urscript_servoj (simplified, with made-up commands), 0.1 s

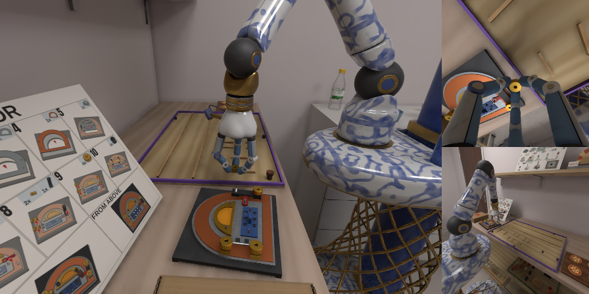R joints 4 30 36 114 -28 44 -154, 444 175 65, 3 -2 -100, -92 -39 -2, 17, tips 0 -17 146, 14 8 146, -14 9 146. Torso joints 551. Base. Camera 451 669 348, 5 -90 -42, -100 -6 1
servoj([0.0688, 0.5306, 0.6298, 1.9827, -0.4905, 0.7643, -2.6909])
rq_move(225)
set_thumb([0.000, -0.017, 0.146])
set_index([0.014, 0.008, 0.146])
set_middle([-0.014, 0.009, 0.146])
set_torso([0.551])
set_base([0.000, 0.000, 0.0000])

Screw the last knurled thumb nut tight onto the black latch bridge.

servoj([-0.0013, 0.5817, 0.6605, 1.9280, -0.5303, 0.7872, -2.7238])
rq_move(251)
set_thumb([0.000, -0.011, 0.144])
set_index([0.006, 0.004, 0.142])
set_middle([-0.008, 0.005, 0.143])
set_base([0.000, 0.000, -0.0002])
